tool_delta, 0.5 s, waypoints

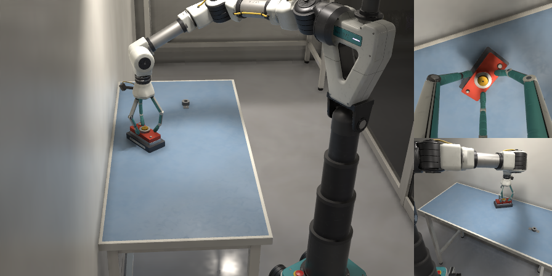R -226 1200 2044, 0 100 0, 67 0 75, 63, tips 0 -36 199, 33 19 200, -34 20 199. Base. Camera 2113, 1 52 85, 100 -1 0

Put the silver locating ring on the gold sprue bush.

R500495468505509500498t500500501i499499500m502499500 B500500500
